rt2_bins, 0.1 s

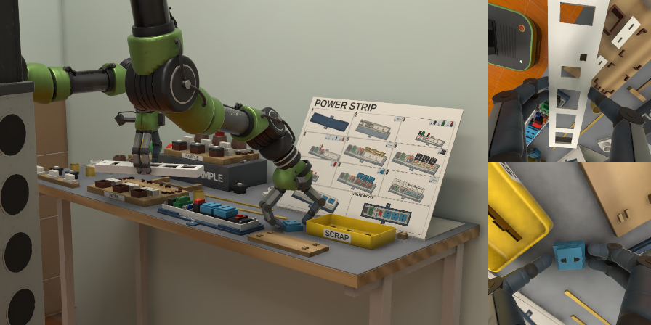R 509 -350 8, 0 0 -100, -64 77 0, 48, tips 0 -33 129, 12 32 131, -12 32 131. L 565 52 107, -1 0 -100, 99 16 -1, 51, tips 0 33 145, 12 -35 146, -12 -35 146. Base. Camera -957 -877 444, 90 40 -18, 40 -92 0

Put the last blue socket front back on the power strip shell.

0 128 128 127 128 128 128 158 128 128 128 128 128 128 128 128 128 128 128 128 128 128 128 181 128 128 128 128 128 128 128 128 128 128 128 128
